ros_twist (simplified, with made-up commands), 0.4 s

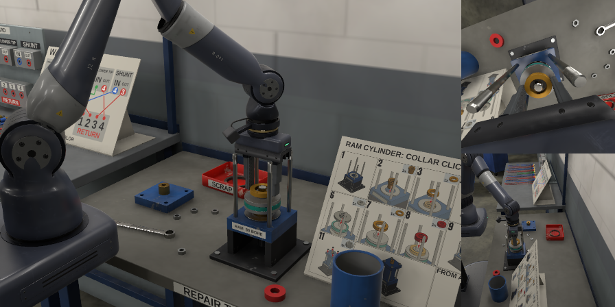R 405 -283 165, 0 0 -100, 0 100 0, 53. Base. Camera -528 -850 665, 77 53 -36, 57 -82 -2

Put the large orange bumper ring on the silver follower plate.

twist: {linear: {x: 0.000, y: -0.001, z: -0.021}, angular: {x: 0.00, y: 0.00, z: 0.00}}
gripper: {position: 0.039}
cmd_vel: {linear: {x: 0.000, y: 0.000}, angular: {z: 0.000}}
